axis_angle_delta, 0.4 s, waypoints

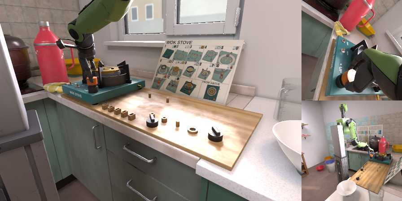R 300 -356 925, -3 -15 -99, 98 -19 0, 34, tips 14 22 124, 24 69 125, 6 73 125, -10 43 56. Base. Camera -459 -130 1097, 76 -55 -35, -59 -81 -2

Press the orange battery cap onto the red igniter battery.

position: 0.1 -0.1 -0.3; gripper: 1.9; thumb: 0.2 1.8 -0.5; index: -0.1 -0.7 -0.2; middle: 0.0 -1.1 -0.3; ring: 0.0 -0.1 0.1
base: 0.0 0.0 0.0
